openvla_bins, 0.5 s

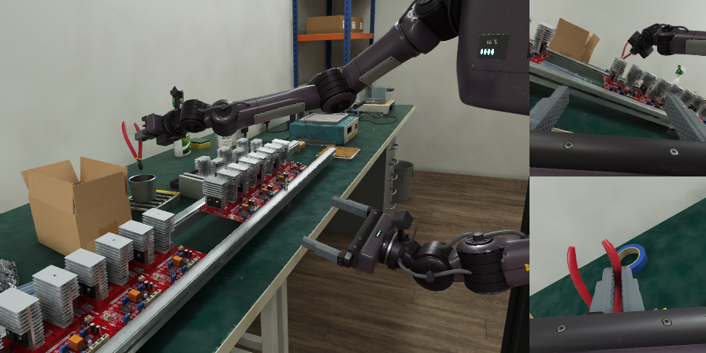R -342 -111 1148, -80 19 57, 59 9 80, 8. L 113 87 792, -83 -30 46, 55 -57 61, 110. Camera 428, -4 -95 -31

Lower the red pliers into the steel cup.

123 171 137 137 126 93 0 128 128 128 128 128 128 255
